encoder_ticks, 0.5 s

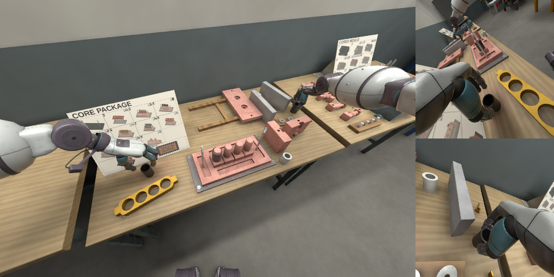R joints 114 48 -118 52 95 -31 19, 940 -578 51, 0 -1 -100, 98 -17 0, 33, tips 21 27 153, 30 83 154, 6 80 154. L joints 127 81 -125 128 97 -37 -34, 491 276 90, 0 0 -100, -35 94 0, 58, tips 22 -19 153, 30 -97 154, 6 -97 154. Torso joints 447. Base. Head 0 51. Camera 209 0 617, 63 0 -78, 0 -100 0
3349,2593,708,2637,3130,1700,2266,33,21,27,153,30,83,154,6,80,154,3497,2974,629,3506,3156,1625,1659,58,22,-19,153,30,-97,154,6,-97,154,447,0,0,2048,2048,2629

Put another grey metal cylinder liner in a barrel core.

3491,2672,669,2826,3049,1632,2339,18,23,50,148,30,68,150,6,74,152,3496,2973,628,3506,3155,1626,1660,58,22,-19,153,30,-98,155,6,-98,154,448,0,0,2048,2048,2629
